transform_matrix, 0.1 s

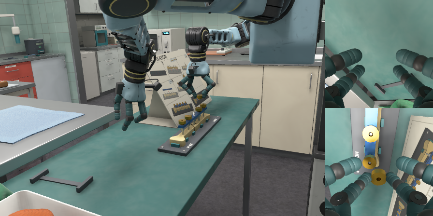R 348 -125 972, 0 -1 -100, 99 10 0, 37, tips 19 -26 111, 19 26 111, -19 17 133, -19 -18 133. L 442 214 971, 31 -2 -95, -81 52 -27, 36, tips 19 26 110, 19 -26 110, -19 -28 131, -19 29 131. Base. Camera -36 846 1239, 47 -84 -29, -88 -48 -5
right matrix: -0.101 0.995 0.004 0.348 0.995 0.101 -0.006 -0.125 -0.006 0.004 -1.000 0.972; gripper: 0.037; thumb: 0.019 -0.026 0.111; index: 0.019 0.026 0.111; middle: -0.019 0.017 0.133; ring: -0.019 -0.018 0.133
left matrix: -0.503 -0.808 0.307 0.442 -0.852 0.523 -0.019 0.214 -0.145 -0.271 -0.951 0.971; gripper: 0.036; thumb: 0.019 0.026 0.110; index: 0.019 -0.026 0.110; middle: -0.019 -0.028 0.131; ring: -0.019 0.029 0.131
base: 0.000 0.000 0.000

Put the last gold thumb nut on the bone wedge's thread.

right matrix: -0.563 0.826 0.006 0.326 0.826 0.563 -0.004 -0.057 -0.006 0.003 -1.000 0.971; middle: -0.019 0.003 0.129; ring: -0.019 -0.004 0.129
left matrix: -0.503 -0.808 0.307 0.442 -0.852 0.523 -0.020 0.214 -0.145 -0.272 -0.951 0.971; thumb: 0.019 0.025 0.110; index: 0.019 -0.027 0.111
